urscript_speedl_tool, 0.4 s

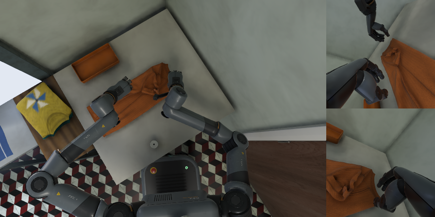R 41 1182 280, 1 100 0, 4 0 100, 27, tips 17 25 123, 26 69 125, 6 69 124, -15 69 121. L -199 1157 244, -21 94 28, -79 1 -62, 28, tips 17 -24 123, 25 -69 124, 6 -69 124, -15 -69 121. Base. Camera 2049, 0 99 13, 100 0 0

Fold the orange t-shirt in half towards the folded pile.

speedl(in_tool([-0.016, 0.006, 0.009, 0.00, 0.00, 0.02]), a=5) # right
rq_move(182) # right
set_thumb([0.000, 0.000, 0.000]) # right
set_index([0.000, 0.000, 0.000]) # right
set_middle([0.000, 0.000, 0.000]) # right
set_ring([0.000, 0.000, 0.000]) # right
speedl(in_tool([-0.003, -0.152, 0.007, 0.07, 0.02, 0.22]), a=5) # left
rq_move(180) # left
set_thumb([0.000, 0.000, 0.000]) # left
set_index([0.000, 0.000, 0.000]) # left
set_middle([0.000, 0.000, 0.000]) # left
set_ring([0.000, 0.000, 0.000]) # left
set_base([0.000, 0.000, 0.000])
